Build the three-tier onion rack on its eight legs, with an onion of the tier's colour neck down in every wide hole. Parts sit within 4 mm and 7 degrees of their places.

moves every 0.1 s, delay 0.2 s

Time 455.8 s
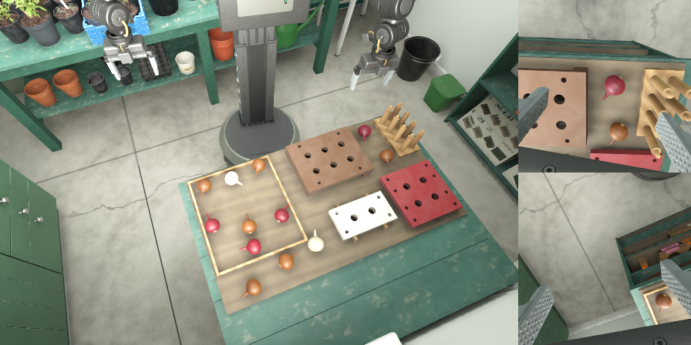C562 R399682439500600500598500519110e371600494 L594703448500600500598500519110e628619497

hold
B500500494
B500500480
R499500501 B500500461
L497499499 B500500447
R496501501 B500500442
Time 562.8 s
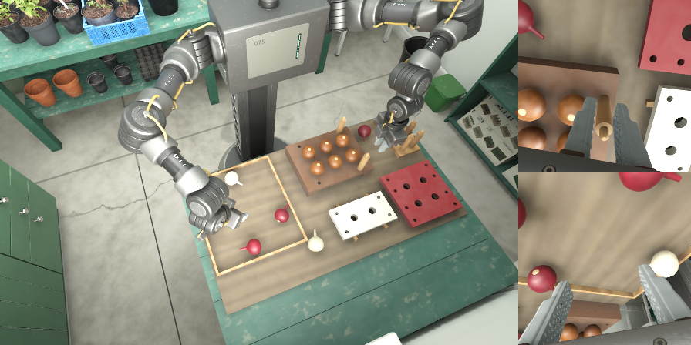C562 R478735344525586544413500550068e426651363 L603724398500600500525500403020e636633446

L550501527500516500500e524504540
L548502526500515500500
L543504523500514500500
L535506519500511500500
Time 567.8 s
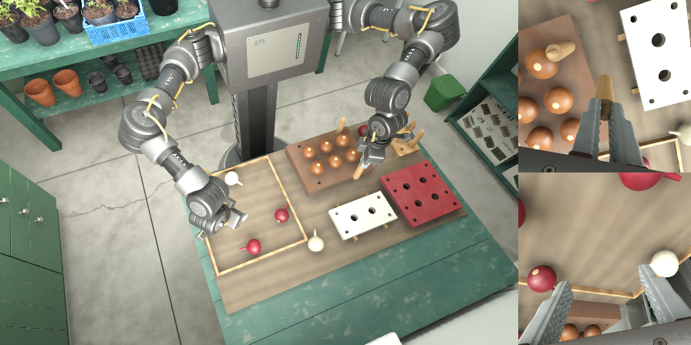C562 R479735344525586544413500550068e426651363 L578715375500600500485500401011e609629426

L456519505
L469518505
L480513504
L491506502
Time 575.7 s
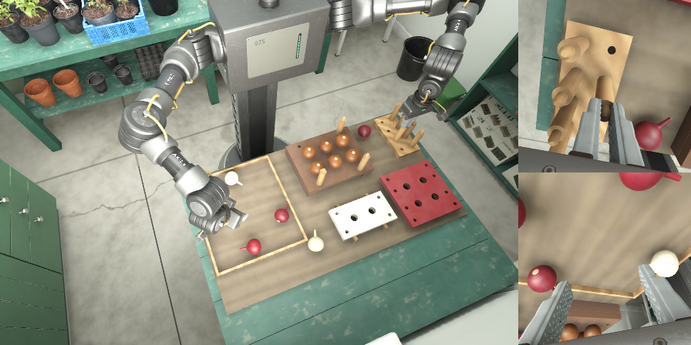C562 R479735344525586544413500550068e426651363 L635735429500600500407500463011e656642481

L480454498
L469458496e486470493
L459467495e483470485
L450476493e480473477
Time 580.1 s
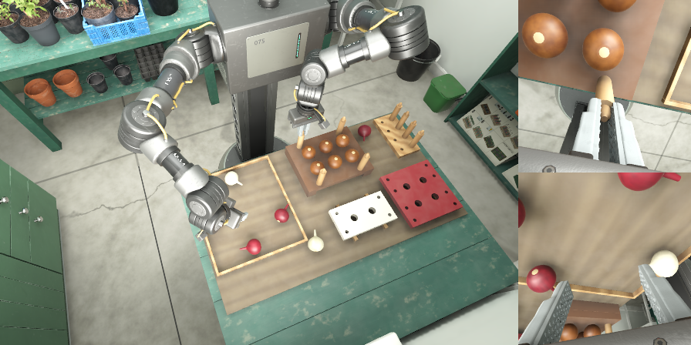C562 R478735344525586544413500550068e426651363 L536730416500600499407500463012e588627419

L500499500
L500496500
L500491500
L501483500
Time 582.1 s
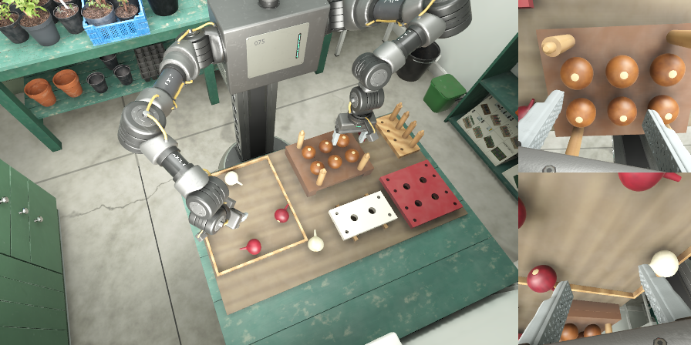C562 R478735344525586544413500550068e426651363 L575720399500600500400500490089e618623435

L538499483500508499500
L538500484500508499500
L538500483499508500500e511508505
L538500484499508500500e513512504
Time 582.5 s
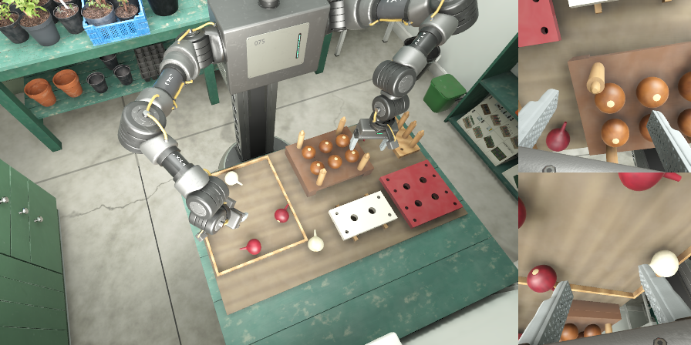C562 R478735344525586544413500550068e426651363 L590720393500600500400500502092e623624439

L538500485500508500500
L538501484500508499500
L538504484500508499500e507514498
L538511483500508499500
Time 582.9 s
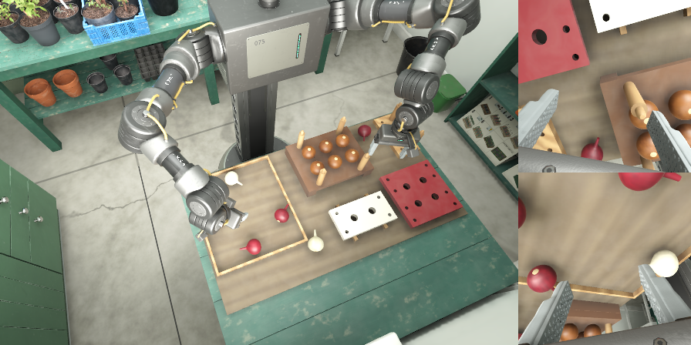C562 R479735344525586544413500550068e426651363 L605720387500600500401500513092e628628441

L538520484500508500500e507525492
L539530483499508500500e506531489
L538538484499508500500e505537487
L539543484500508499500e501541485
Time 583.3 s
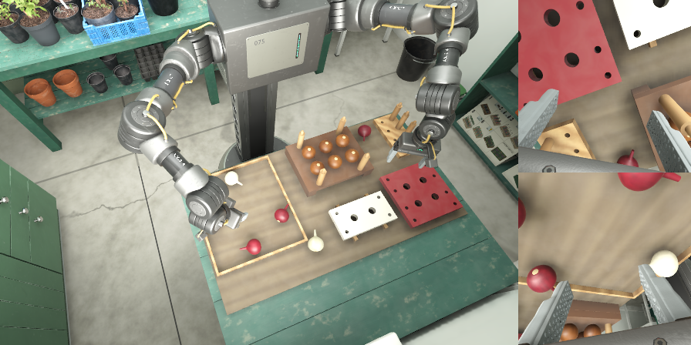C562 R478735344525586544413500550068e426651363 L620724380500600500403500524092e630634439

L537543484500508499500e497543483
L533539486499507499500e494541483
L527533488499506500500e491535485
L519523491e493527489
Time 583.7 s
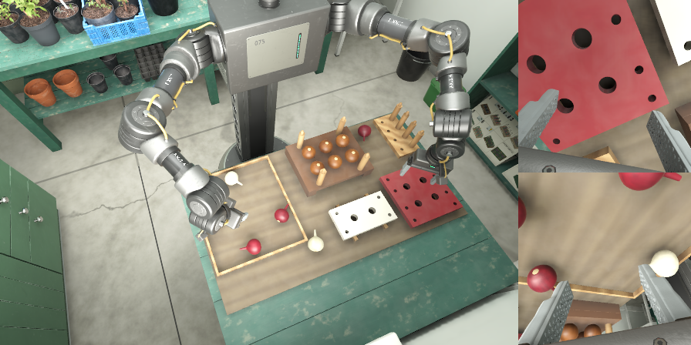C562 R479735344525586544413500550068e426651363 L634738375500600500406500533092e630650433

L511514494499502499500
L505506497499501499500
hold
hold
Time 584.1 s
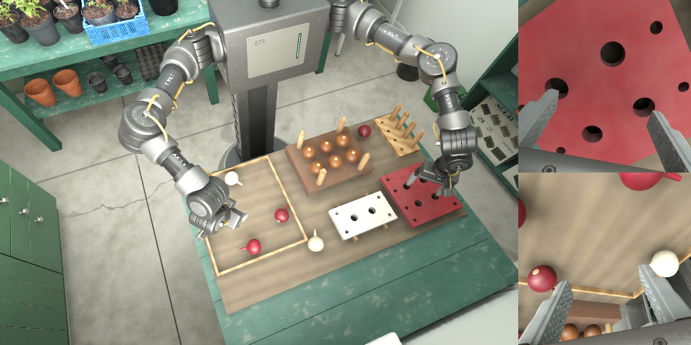C562 R479735344525586544414500550068e426651363 L644750370500600500408500539092e627661428

hold
L500500500
L500503500
L500509501501500500500
L500512501
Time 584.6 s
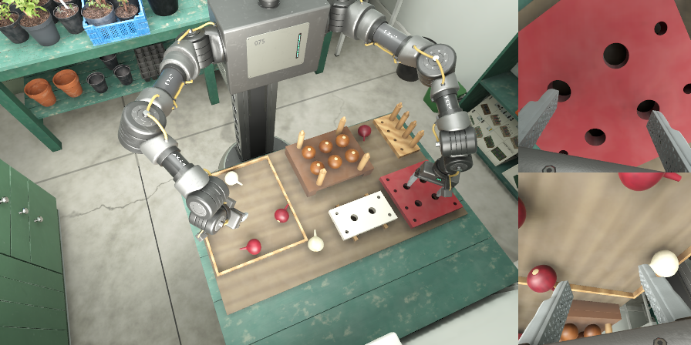C562 R479735344525586544413500550068e426651363 L645751370500600499408501540092e627662428

L500511500
L500509499
L500510500
L500510501
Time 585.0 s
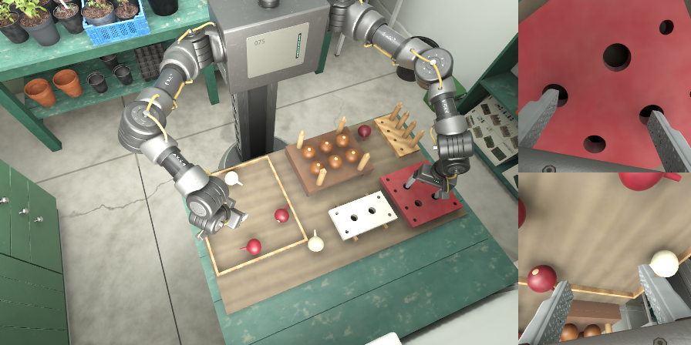C562 R479735344525586544413500550068e426651363 L645754370500600500408500540092e626665427

L500509500
L500507500
L500505500
hold
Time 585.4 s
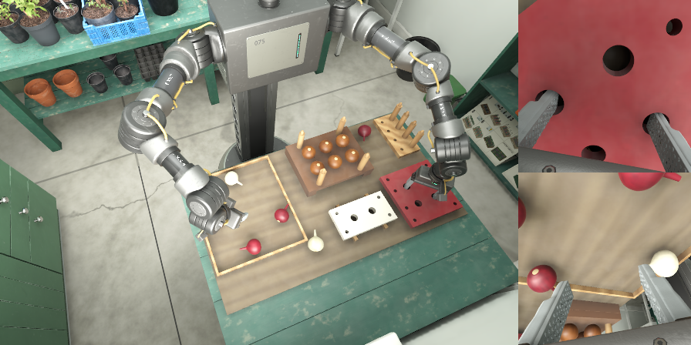C562 R479735344525586544413500550068e426651363 L645758370500600500408500540092e626667426

L500501500
hold
L500500500500500500482
hold
hold
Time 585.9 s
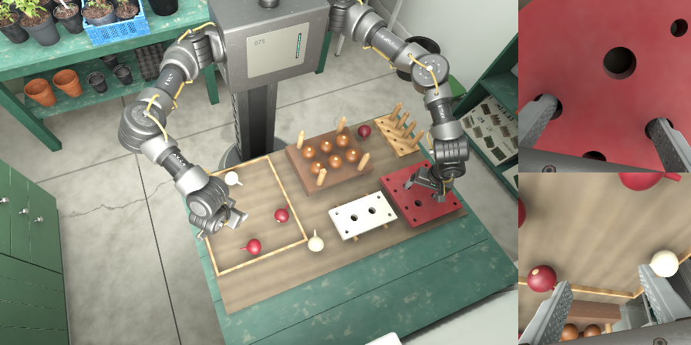C562 R479735344525586544413500550068e426651363 L645760370500600500408500540092e625668426

hold
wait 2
L500495501
L499489501
L497478502
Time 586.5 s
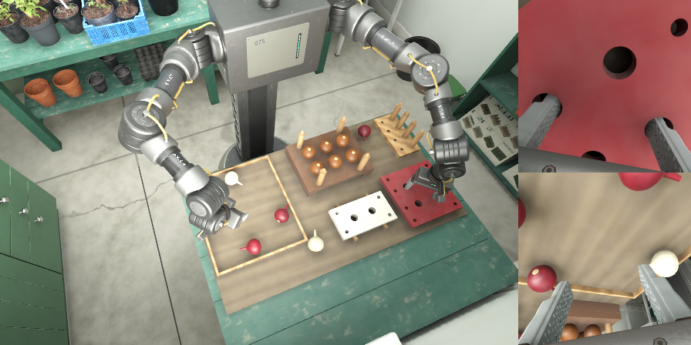C562 R479735344525586544413500550068e426651363 L645760370500600500408500540085e625668426

L495468505
L490456510
L484451515
L478447520
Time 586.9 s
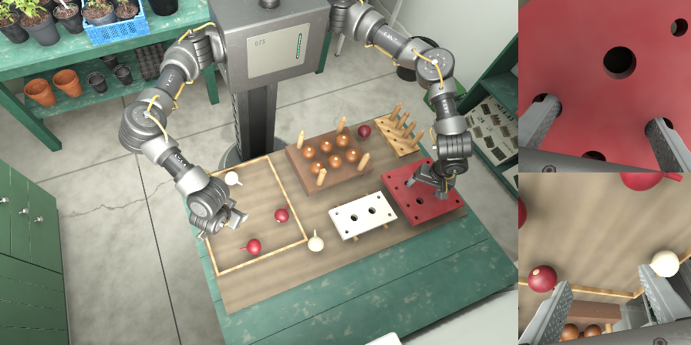C562 R479735343525586544413500550068e426651363 L644753371500600500408500540085e628663428

L474448523
L472448523e509460523
L471450523e502457521
L470457522e498459519
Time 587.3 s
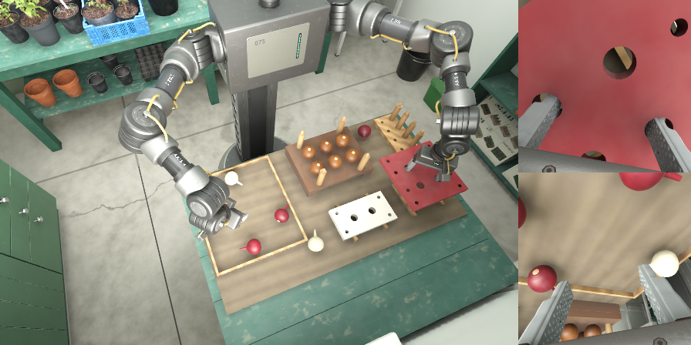C562 R479735344525586544413500550068e427651363 L636734377501600500408501540085e634648437

L469466521e499469517
L469478520e499478512
L470488519e497482509
L469495518501500501500e497486506
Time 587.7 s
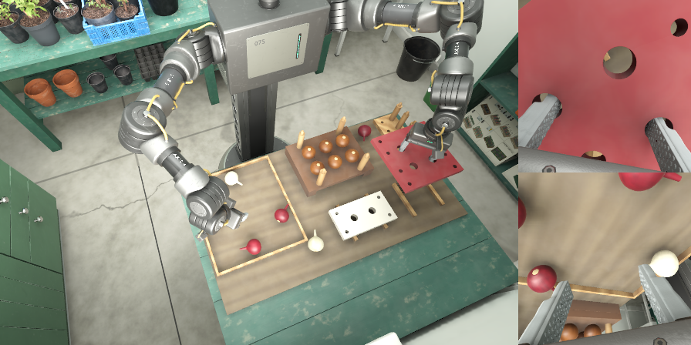C562 R478735344525586544413500550068e427651363 L625717386501600500408501540085e635633445

L468497516e497491503
L467498515e498495501
L468498514e497497499
L467498513e495496497
